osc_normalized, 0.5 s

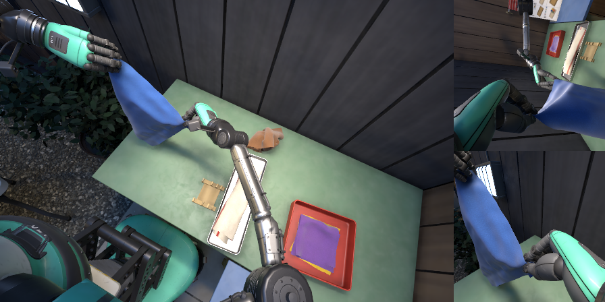R 524 -45 995, -19 65 -74, 87 46 18, 0, tips 13 43 125, 24 50 126, 3 52 127, -12 47 122, -27 49 109. L 501 134 1154, 62 -27 -73, 21 96 -17, 0, tips 13 -41 124, 21 -48 125, 4 -48 126, -13 -47 122, -28 -49 109. Base. Camera 238 -305 1560, 41 15 -90, 45 -89 5

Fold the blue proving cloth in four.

[0.008, -0.125, 0.144, -0.269, -0.224, -0.175, 1.00, 0.000, 0.000, 0.000, 0.000, 0.000, 0.000, 0.000, 0.000, 0.000, 0.000, 0.000, 0.000, 0.000, 0.000, 0.000, 0.046, 0.061, -0.114, 0.062, -0.157, 0.146, 1.00, 0.000, 0.000, 0.000, 0.000, 0.000, 0.000, 0.000, 0.000, 0.000, 0.000, 0.000, 0.000, 0.000, 0.000, 0.000, 0.000, 0.000, 0.000]
